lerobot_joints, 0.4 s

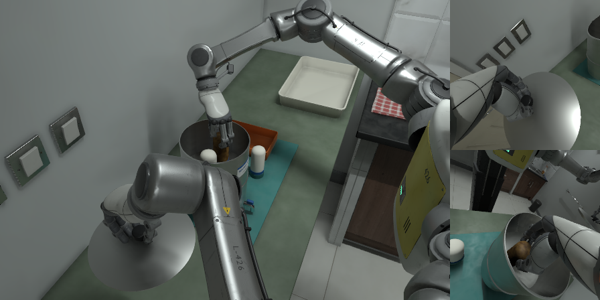R joints 100 55 -115 73 -24 77 65, 618 -181 1105, 1 1 -100, -62 78 0, 41, tips 14 23 134, 26 80 135, 6 80 135, -11 44 66. L joints 73 78 -52 120 77 -72 46, 638 270 1219, 0 0 -100, -96 30 0, 22, tips 15 -30 134, 25 -69 135, 7 -68 136, -11 -63 131. Torso joints 782. Base. Camera 371 621 1775, 21 -73 -65, -96 -28 1
{"right_j1.pos": 99.7, "right_j2.pos": 55.0, "right_j3.pos": -114.7, "right_j4.pos": 72.9, "right_j5.pos": -23.7, "right_j6.pos": 77.4, "right_j7.pos": 65.4, "right_grip.pos": 39, "right_thumb_x.pos": 14.1, "right_thumb_y.pos": 23.1, "right_thumb_z.pos": 133.9, "right_index_x.pos": 25.9, "right_index_y.pos": 80.1, "right_index_z.pos": 135.3, "right_middle_x.pos": 6.4, "right_middle_y.pos": 79.8, "right_middle_z.pos": 135.2, "right_ring_x.pos": -11.2, "right_ring_y.pos": 43.8, "right_ring_z.pos": 65.7, "left_j1.pos": 73.0, "left_j2.pos": 77.5, "left_j3.pos": -52.1, "left_j4.pos": 120.5, "left_j5.pos": 77.4, "left_j6.pos": -72.4, "left_j7.pos": 45.7, "left_grip.pos": 21, "left_thumb_x.pos": 15.2, "left_thumb_y.pos": -30.3, "left_thumb_z.pos": 134.2, "left_index_x.pos": 25.3, "left_index_y.pos": -68.6, "left_index_z.pos": 135.4, "left_middle_x.pos": 6.6, "left_middle_y.pos": -68.5, "left_middle_z.pos": 135.8, "left_ring_x.pos": -11.1, "left_ring_y.pos": -63.1, "left_ring_z.pos": 131.3, "t1.pos": 781.7, "forward.pos": 0.0, "left.pos": 0.0, "turn_left.pos": 0.0}

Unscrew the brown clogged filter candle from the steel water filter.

{"right_j1.pos": 101.7, "right_j2.pos": 41.7, "right_j3.pos": -115.0, "right_j4.pos": 59.8, "right_j5.pos": -39.3, "right_j6.pos": 103.5, "right_j7.pos": 25.0, "right_grip.pos": 25, "right_thumb_x.pos": 15.0, "right_thumb_y.pos": 37.7, "right_thumb_z.pos": 131.0, "right_index_x.pos": 24.9, "right_index_y.pos": 70.8, "right_index_z.pos": 134.3, "right_middle_x.pos": 6.5, "right_middle_y.pos": 71.5, "right_middle_z.pos": 133.2, "right_ring_x.pos": -11.2, "right_ring_y.pos": 45.6, "right_ring_z.pos": 60.7, "left_j1.pos": 73.1, "left_j2.pos": 77.6, "left_j3.pos": -52.0, "left_j4.pos": 120.6, "left_j5.pos": 77.5, "left_j6.pos": -72.4, "left_j7.pos": 45.7, "left_grip.pos": 7, "left_thumb_x.pos": 15.2, "left_thumb_y.pos": -48.3, "left_thumb_z.pos": 129.1, "left_index_x.pos": 23.4, "left_index_y.pos": -56.9, "left_index_z.pos": 131.6, "left_middle_x.pos": 6.4, "left_middle_y.pos": -61.4, "left_middle_z.pos": 132.6, "left_ring_x.pos": -11.1, "left_ring_y.pos": -63.7, "left_ring_z.pos": 131.3, "t1.pos": 781.9, "forward.pos": 0.1, "left.pos": -0.2, "turn_left.pos": 0.0}
